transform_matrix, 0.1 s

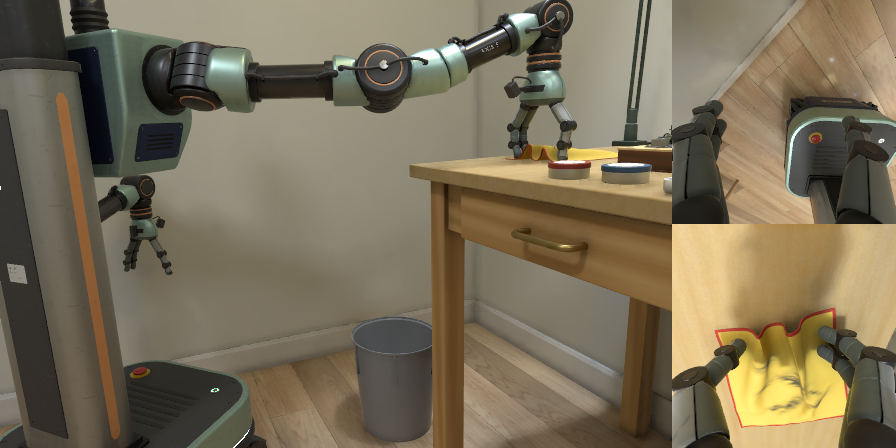R 356 -793 776, 1 0 -100, 65 76 1, 79, tips 0 -51 145, 12 45 146, -12 45 146. L 329 238 466, 0 0 -100, 0 -100 0, 126, tips 0 75 145, 12 -74 147, -12 -74 147. Camera -653 -830 855, 88 42 -21, 42 -91 -5
right matrix: -0.756 0.654 0.007 0.356 0.654 0.756 0.002 -0.793 -0.004 0.006 -1.000 0.776; gripper: 0.079; thumb: 0.000 -0.051 0.145; index: 0.012 0.045 0.146; middle: -0.012 0.045 0.146
left matrix: 1.000 0.000 -0.002 0.329 0.000 -1.000 0.001 0.238 -0.002 -0.001 -1.000 0.466; gripper: 0.126; thumb: 0.000 0.075 0.145; index: 0.012 -0.074 0.147; middle: -0.012 -0.074 0.147

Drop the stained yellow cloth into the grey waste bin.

right matrix: -0.756 0.654 0.000 0.356 0.654 0.756 -0.002 -0.794 -0.001 -0.001 -1.000 0.773; gripper: 0.069; thumb: 0.000 -0.046 0.145; index: 0.012 0.039 0.147; middle: -0.012 0.039 0.147
left matrix: 1.000 0.000 -0.001 0.329 0.000 -1.000 0.001 0.238 -0.001 -0.001 -1.000 0.466
